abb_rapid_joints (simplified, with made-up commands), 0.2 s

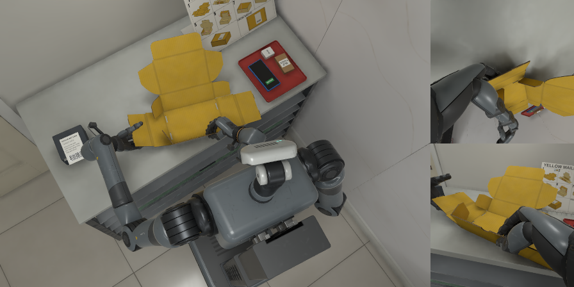R joints -25 17 -37 122 -5 -36 45, 415 -37 58, 17 53 -83, 98 -3 18, 0, tips 17 38 122, 24 52 124, 6 52 124, -13 52 121. L joints 8 29 0 92 81 -87 104, 532 208 95, 13 -99 -1, 0 -1 100, 96, tips 16 13 122, 29 -106 123, 6 -108 124, -18 -109 120. Torso joints 724. Base. Camera -85 245 1572, 28 -18 -94, -44 -90 4
T_ROB_R: MoveAbsJ [-25.2,16.8,-36.8,122.1,-5.5,-36.1,45.4], v10, fine, tool0;
T_ROB_R: g_MoveTo 0.0;
T_ROB_R: Set_thumb [16.9,38.0,122.3];
T_ROB_R: Set_index [24.0,52.3,123.9];
T_ROB_R: Set_middle [5.6,51.9,123.9];
T_ROB_R: Set_ring [-13.0,51.8,120.9];
T_ROB_L: MoveAbsJ [7.6,29.3,0.0,92.1,80.9,-87.2,103.5], v10, fine, tool0;
T_ROB_L: g_MoveTo 96.0;
T_ROB_L: Set_thumb [16.4,13.2,121.7];
T_ROB_L: Set_index [29.1,-106.1,123.4];
T_ROB_L: Set_middle [5.6,-107.8,124.1];
T_ROB_L: Set_ring [-18.1,-108.5,120.4];
Set_torso [724.2];
Set_base [0.0,0.0,0.0];

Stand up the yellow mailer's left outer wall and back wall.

T_ROB_R: MoveAbsJ [-26.2,15.9,-36.7,120.9,-6.9,-33.8,45.3], v30, fine, tool0;
T_ROB_R: Set_thumb [20.4,66.6,107.6];
T_ROB_R: Set_index [23.8,43.6,120.4];
T_ROB_R: Set_middle [5.6,43.1,120.4];
T_ROB_R: Set_ring [-13.0,48.7,119.8];
T_ROB_L: MoveAbsJ [7.9,27.4,1.6,91.9,85.3,-88.6,104.8], v150, fine, tool0;
T_ROB_L: Set_thumb [16.6,13.2,121.7];
T_ROB_L: Set_index [28.7,-105.8,123.1];
T_ROB_L: Set_middle [5.6,-106.7,124.0];
T_ROB_L: Set_ring [-18.2,-106.5,120.7];
